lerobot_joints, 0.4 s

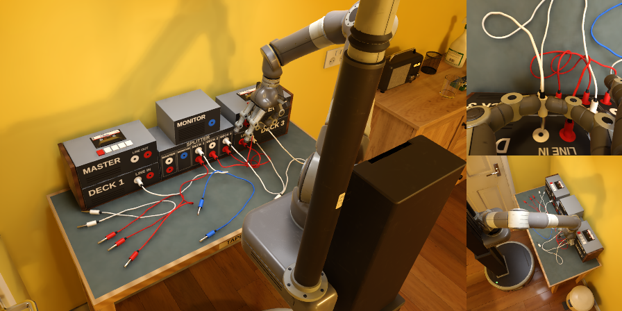R joints 58 46 45 99 -52 61 -105, 571 -226 147, 0 6 -100, 0 100 6, 4, tips 0 -17 157, 30 95 176, 0 11 160, -30 98 175. Torso joints 804. Camera -363 570 996, 63 -45 -63, -55 -83 4
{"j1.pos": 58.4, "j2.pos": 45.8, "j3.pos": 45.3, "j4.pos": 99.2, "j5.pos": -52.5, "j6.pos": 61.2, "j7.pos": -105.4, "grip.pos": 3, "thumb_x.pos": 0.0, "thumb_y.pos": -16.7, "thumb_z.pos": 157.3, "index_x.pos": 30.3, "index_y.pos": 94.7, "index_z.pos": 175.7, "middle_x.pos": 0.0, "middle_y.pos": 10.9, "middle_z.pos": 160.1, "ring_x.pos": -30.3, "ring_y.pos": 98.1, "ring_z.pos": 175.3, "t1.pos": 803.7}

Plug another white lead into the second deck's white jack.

{"j1.pos": 57.7, "j2.pos": 46.5, "j3.pos": 44.9, "j4.pos": 98.0, "j5.pos": -52.7, "j6.pos": 61.6, "j7.pos": -105.6, "grip.pos": 0, "thumb_x.pos": 0.0, "thumb_y.pos": 1.0, "thumb_z.pos": 146.9, "index_x.pos": 30.3, "index_y.pos": 94.8, "index_z.pos": 175.7, "middle_x.pos": 0.0, "middle_y.pos": -17.0, "middle_z.pos": 140.4, "ring_x.pos": -30.3, "ring_y.pos": 98.3, "ring_z.pos": 175.2, "t1.pos": 803.7}
